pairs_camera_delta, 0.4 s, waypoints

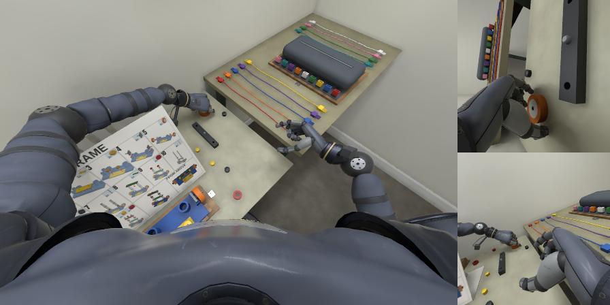R 177 -53 540, -87 10 49, 0 -98 20, 47, tips 15 4 124, 15 89 126, 6 43 74, -10 41 66, -22 39 60. L -121 -204 773, 2 -5 100, -100 -3 1, 49, tips 15 -3 125, 15 -91 125, 6 -44 74, -10 -40 66, -22 -39 60. Base. Head 0 63. Camera 611, 0 -45 -89

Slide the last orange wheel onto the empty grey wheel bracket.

R: position x=+0 y=+0 z=+0 grip=-1 thumb thumb_x=+0 thumb_y=+0 thumb_z=+0 index index_x=+0 index_y=+1 index_z=+0 middle middle_x=+0 middle_y=+0 middle_z=+0 little little_x=+0 little_y=+0 little_z=+0 | L: position x=+0 y=-1 z=+0 rotation rx=+0.2 ry=+0.0 rz=+0.0 grip=-7 thumb thumb_x=+0 thumb_y=-4 thumb_z=+0 index index_x=+0 index_y=+6 index_z=+0 middle middle_x=+0 middle_y=-1 middle_z=+0 ring ring_x=+0 ring_y=+0 ring_z=+0 little little_x=+0 little_y=+0 little_z=+0 | base forward=+0 left=+0 turn_left=+0.0
